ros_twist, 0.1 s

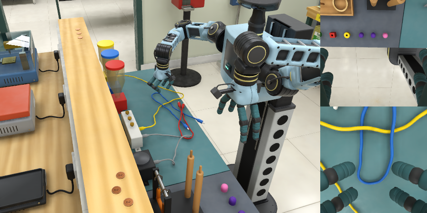R 349 -275 863, 3 -6 -100, 94 35 1, 39, tips 19 -27 112, 19 27 112, -19 27 112, -19 -28 112. L 360 414 1167, 0 0 -100, 0 -100 0, 112, tips 19 66 131, 19 -66 131, -19 -66 131, -19 66 131. Base. Camera 780 987 1690, -26 -78 -57, -95 32 1

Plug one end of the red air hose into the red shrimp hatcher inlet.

right_twist: {linear: {x: -0.097, y: 0.180, z: -0.041}, angular: {x: 0.15, y: 0.06, z: -0.88}}
right_gripper: {position: 0.039}
right_thumb: {thumb_x: 0.000, thumb_y: 0.000, thumb_z: 0.000}
right_index: {index_x: 0.000, index_y: 0.000, index_z: 0.000}
right_middle: {middle_x: 0.000, middle_y: 0.000, middle_z: 0.000}
right_ring: {ring_x: 0.000, ring_y: 0.000, ring_z: 0.000}
left_twist: {linear: {x: 0.000, y: 0.000, z: 0.000}, angular: {x: 0.00, y: 0.00, z: 0.00}}
left_gripper: {position: 0.112}
left_thumb: {thumb_x: 0.000, thumb_y: 0.000, thumb_z: 0.000}
left_index: {index_x: 0.000, index_y: 0.000, index_z: 0.000}
left_middle: {middle_x: 0.000, middle_y: 0.000, middle_z: 0.000}
left_ring: {ring_x: 0.000, ring_y: 0.000, ring_z: 0.000}
cmd_vel: {linear: {x: 0.000, y: 0.000}, angular: {z: 0.00}}
